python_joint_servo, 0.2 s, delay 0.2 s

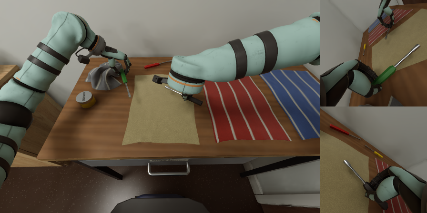R joints 121 50 -98 118 -143 108 -88, 511 -99 176, 0 0 -100, 85 -53 0, 11, tips 13 28 104, 17 52 105, 3 52 105. L joints 74 46 -29 78 114 -99 0, 630 155 187, 1 0 -100, -38 92 0, 12, tips 13 -28 104, 17 -52 105, 3 -53 104. Torso joints 146. Base. Head 0 39. Camera 213 0 523, 59 0 -81, 0 -100 0
right.servo_j([2.109, 0.875, -1.705, 2.061, -2.495, 1.886, -1.541])
right.gripper.move(0.011)
right.move_thumb(0.013, 0.028, 0.104)
right.move_index(0.017, 0.052, 0.105)
right.move_middle(0.003, 0.052, 0.105)
left.servo_j([1.297, 0.802, -0.501, 1.369, 1.989, -1.722, -0.002])
left.gripper.move(0.012)
left.move_thumb(0.013, -0.028, 0.104)
left.move_index(0.017, -0.052, 0.105)
left.move_middle(0.003, -0.053, 0.104)
torso.move(0.146)
base.move(0.000, 0.000, 0.000)
head.move(-0.002, 0.680)

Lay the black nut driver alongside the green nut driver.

right.servo_j([2.064, 0.881, -1.686, 2.015, -2.511, 1.682, -1.701])
right.gripper.move(0.000)
right.move_thumb(0.015, 0.047, 0.096)
right.move_index(0.017, 0.039, 0.100)
right.move_middle(0.003, 0.046, 0.102)
left.servo_j([1.277, 0.839, -0.509, 1.453, 1.930, -1.676, 0.125])
left.gripper.move(0.000)
left.move_thumb(0.014, -0.046, 0.097)
left.move_index(0.017, -0.040, 0.101)
left.move_middle(0.004, -0.048, 0.102)
